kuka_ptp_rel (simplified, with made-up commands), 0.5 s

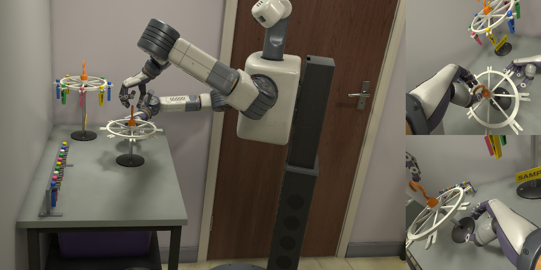R joints 42 35 -51 74 121 -52 -5, 567 -68 72, -43 80 -42, 88 47 -1, 43, tips 15 17 124, 23 75 125, 7 76 126, -10 40 66, -21 39 60. L joints 120 19 -115 110 74 -71 100, 537 26 236, 0 0 -100, -99 -12 0, 23, tips 19 -27 125, 22 -66 126, 5 -65 125, -10 -41 66, -22 -39 59. Torso joints 683. Base. Camera -23 1523 748, 17 -92 -36, -97 -22 10

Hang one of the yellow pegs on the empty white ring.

R: PTP_REL {A1 0.06, A2 -0.01, A3 0.00, A4 -0.06, A5 0.02, A6 -0.05, A7 0.03}
R: GRIP(43.3)
L: PTP_REL {A1 2.40, A2 -1.79, A3 0.98, A4 -2.39, A5 4.62, A6 -3.93, A7 3.04}
L: GRIP(21.9)
L: SET_thumb({thumb_x -1.4, thumb_y -0.8, thumb_z 0.0})
L: SET_middle({middle_x 1.2, middle_y -0.1, middle_z 0.0})
